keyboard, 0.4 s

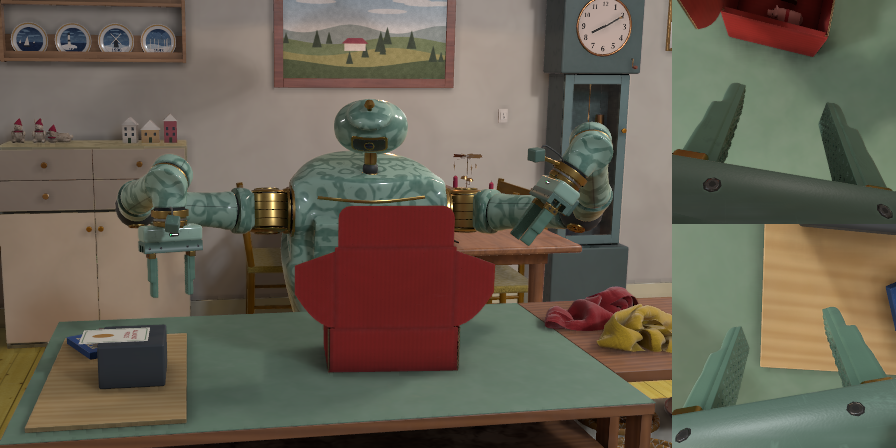R -307 414 1577, 1 100 -8, -89 -2 -45, 56. L 358 311 1608, -59 81 -6, -8 2 100, 56. Base. Camera 545, 0 18 98, 100 -1 0

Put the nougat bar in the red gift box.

R> a92 r1 s1 i3 q6 j1
